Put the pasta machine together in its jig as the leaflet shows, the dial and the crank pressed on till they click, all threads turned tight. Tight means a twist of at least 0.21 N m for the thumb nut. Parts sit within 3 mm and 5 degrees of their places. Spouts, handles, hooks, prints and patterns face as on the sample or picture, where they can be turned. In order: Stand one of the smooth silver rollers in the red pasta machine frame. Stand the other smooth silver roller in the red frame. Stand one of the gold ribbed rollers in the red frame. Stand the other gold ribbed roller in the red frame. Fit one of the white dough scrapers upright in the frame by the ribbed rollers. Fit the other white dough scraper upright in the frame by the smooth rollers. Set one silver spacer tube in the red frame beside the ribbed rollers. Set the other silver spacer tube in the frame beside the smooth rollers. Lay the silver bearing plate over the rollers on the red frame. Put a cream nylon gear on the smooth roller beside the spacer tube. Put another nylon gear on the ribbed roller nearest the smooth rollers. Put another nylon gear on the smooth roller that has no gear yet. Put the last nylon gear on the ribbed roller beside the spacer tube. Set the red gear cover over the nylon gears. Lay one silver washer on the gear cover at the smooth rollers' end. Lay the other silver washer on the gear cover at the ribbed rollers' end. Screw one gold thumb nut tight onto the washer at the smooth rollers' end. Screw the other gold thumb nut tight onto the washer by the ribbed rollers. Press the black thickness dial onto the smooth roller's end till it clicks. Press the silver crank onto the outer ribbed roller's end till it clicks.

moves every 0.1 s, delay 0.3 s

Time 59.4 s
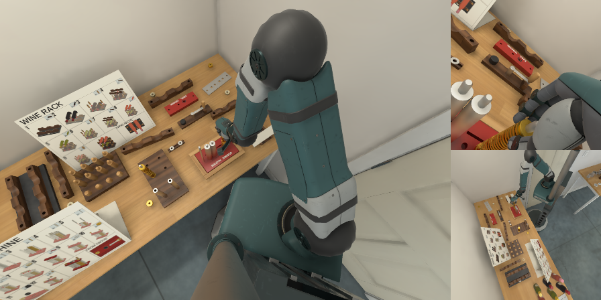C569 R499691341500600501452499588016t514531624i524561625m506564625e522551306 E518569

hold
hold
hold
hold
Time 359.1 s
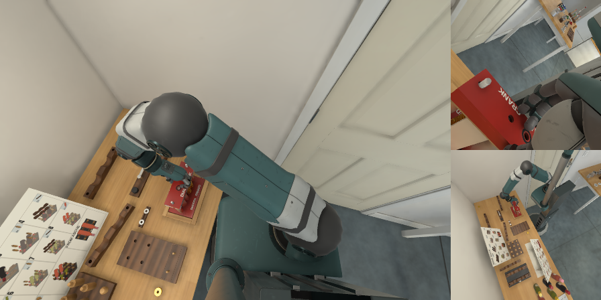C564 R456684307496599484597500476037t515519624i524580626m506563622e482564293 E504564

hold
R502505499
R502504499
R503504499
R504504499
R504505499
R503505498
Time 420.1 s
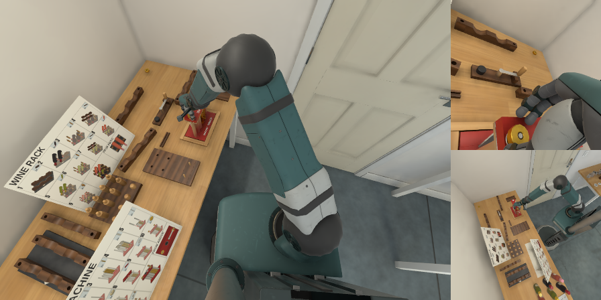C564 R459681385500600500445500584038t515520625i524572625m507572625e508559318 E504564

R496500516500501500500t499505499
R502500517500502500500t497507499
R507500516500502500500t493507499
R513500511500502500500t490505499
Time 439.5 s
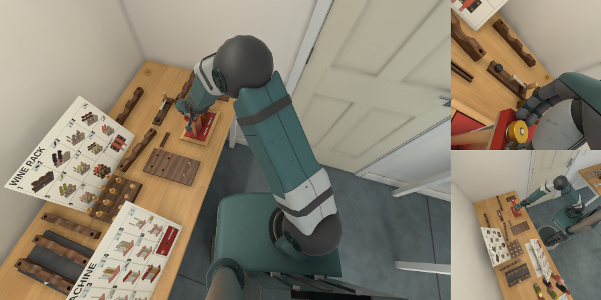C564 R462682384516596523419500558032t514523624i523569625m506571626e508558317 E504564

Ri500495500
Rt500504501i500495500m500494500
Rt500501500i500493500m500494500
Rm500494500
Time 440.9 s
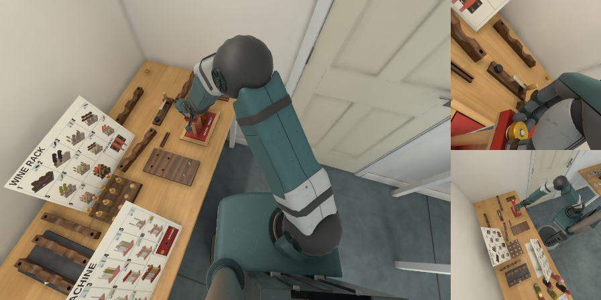C564 R462682384516596523419500558018t514527624i523561625m506560625e508558316 E504564

R503502502492513506500
R503502502491515508500
R503502502492517509500
R503502502492517509500
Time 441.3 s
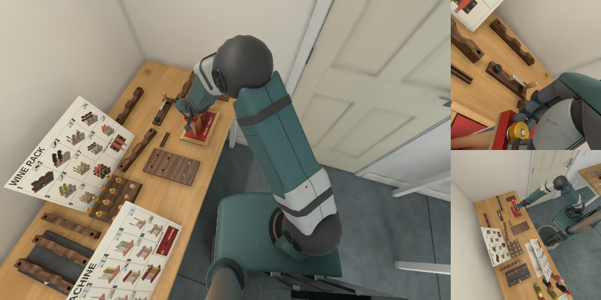C564 R462682384513598517424499565018t512528624i523561625m506560625e508559317 E504564

R503502501492517509500t509531488
R503502501493517509500
R503502501493517510500
R503502500494517511500
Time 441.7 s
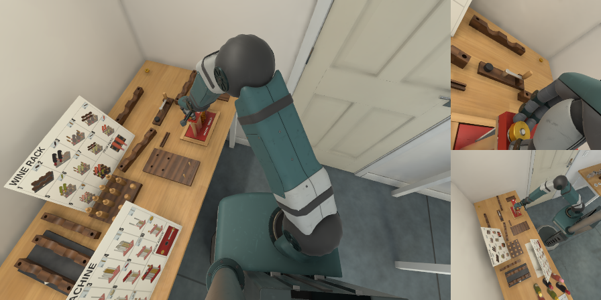C564 R462682384504600504440499580018t510528624i523560625m506561625e509559318 E504564

R503502500495517511500t511531487
R503502500495514509500
R502502499496511507500
R501502499498508505500
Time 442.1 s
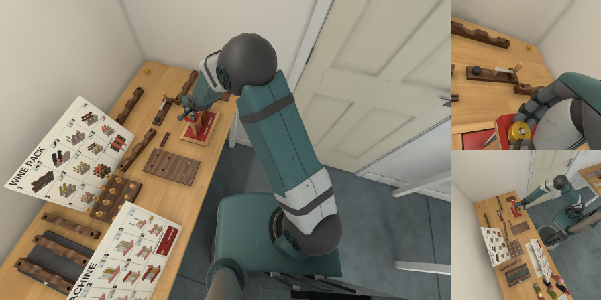C564 R462682384490599497459499591018t511528624i523560625m506561625e510559318 E504564

R501502499
R501502499499502501500
R500502499t512531488i498483493
hold
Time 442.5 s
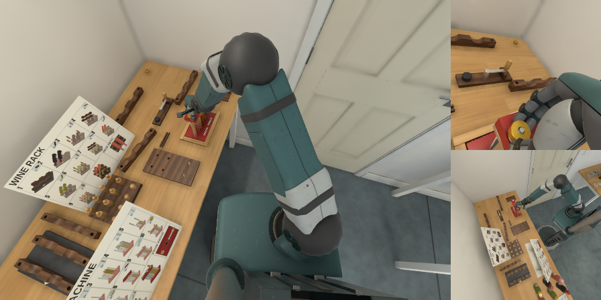C564 R462682384481598495471499596018t511528623i523561626m506561625e510559318 E504564

Rt506516496i498491497m500491497
Rt499500500i499500500m500500501
Rt499498500i499502500m500502500
Rt500497500i499504500m500504500
Rt502494500i500509500m500509500
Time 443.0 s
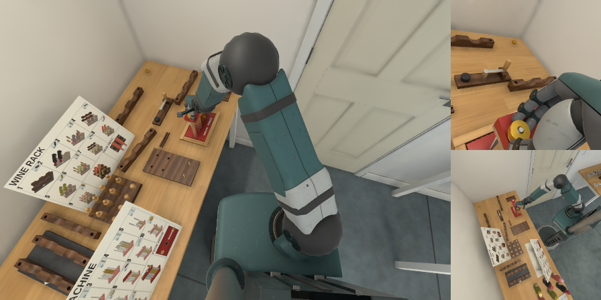C564 R463682385480598495472500596019t511527624i524561626m506561625e510559318 E504564

Rt503494500i500509499m500510500
Rt503499501i500505500m500509501
Ri500501500m501507501
hold
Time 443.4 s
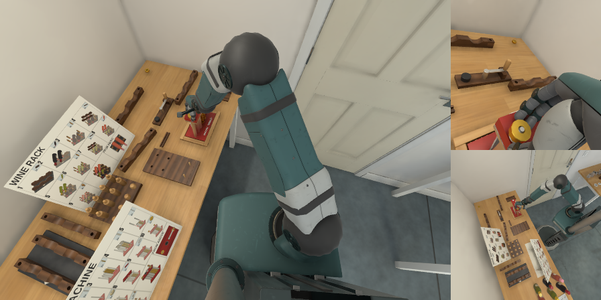C564 R463682384480598494472500596032t512521624i524570626m506568624e510559319 E504564

Rt501501500m501505502
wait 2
R499502500501497498500m500503502
R499502500502493495500
R498501500503490493500m499502502
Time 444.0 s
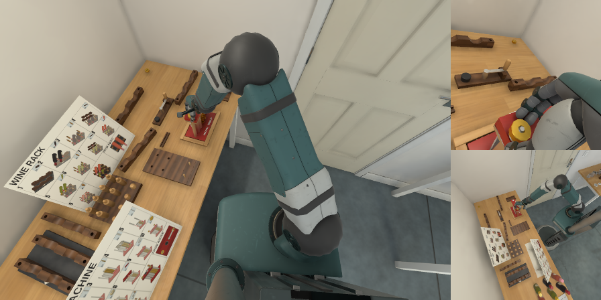C564 R463682384480598495472500596033t515523625i524571626m507572625e510559319 E504564

R498501500503487491500
R498501500504485490500
R498501499505484490500
R497501498506484490500
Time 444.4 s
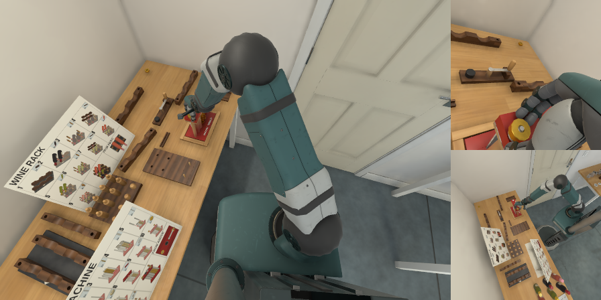C564 R463682385490599497459499591033t515523625i524571626m506571626e510559318 E504564

R497501498506484491500
R498501498507484491500m501501500
R498501498507484491500
R498501498507485492500m500498499
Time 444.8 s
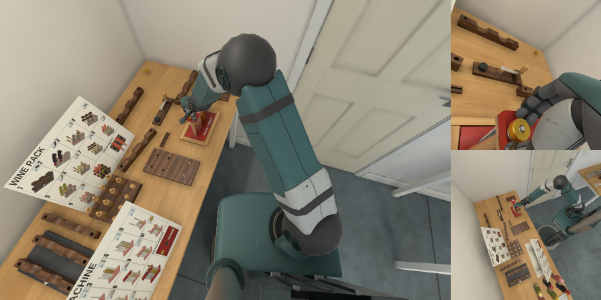C564 R463682384504600504439499580034t515523625i524571626m506572626e509559318 E504564

R498502498507486493500
R499502498506488494500m500498499
R500502497505491495500i501500500
hold
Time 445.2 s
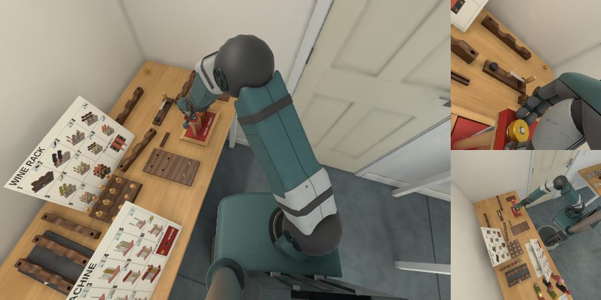C564 R462682384513598517424499565033t515523625i523570625m506572626e508559317 E504564

hold
hold
R501503500t500506500i500496500m500495500
hold
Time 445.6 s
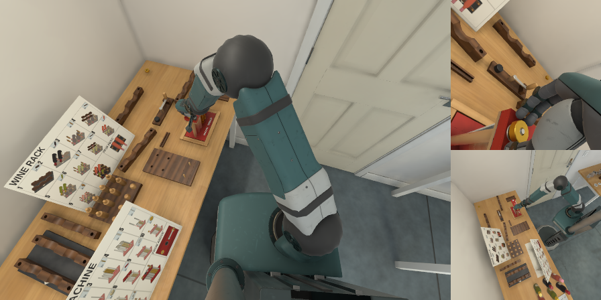C564 R462682384516596523419499558032t515523625i524570625m507571625e508558317 E504564

Rt500505500i500496500m500495500
Rt500500499i500495500m500495500
Rm500495500
Ri500495500m500495500
Ri501494500m500501500
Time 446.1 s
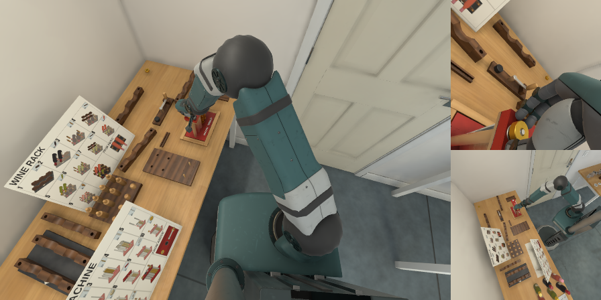C564 R462682384516596523419499558025t515526625i523568626m507565625e508558317 E504564

Rt501500500
Ri500493499m500501499
Ri500493499
Ri500493499
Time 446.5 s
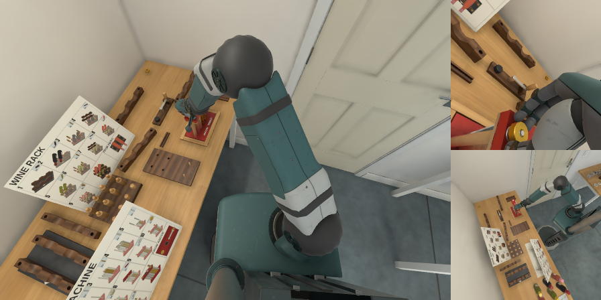C564 R462682384515596523419499558024t515524624i524564626m507564626e508558317 E504564

Ri500493499
Rt500501500i500492499
Ri499491499
Ri499491499
Rt500508498i499493497m500498499
Rt501521495i497488495m499492497
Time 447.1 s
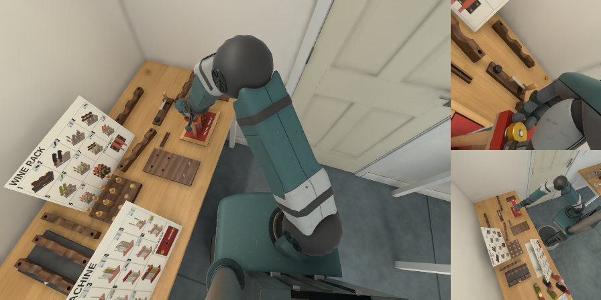C564 R462682384515596523419499558024t516523624i525561627m507564625e508558316 E504564

Rt502531490i496482492m499487495
R502504499498502500500t503532489i496480492m499488495
R502504500496505502500t503531488i497479491m499487494
R502503501494509504500t503531488
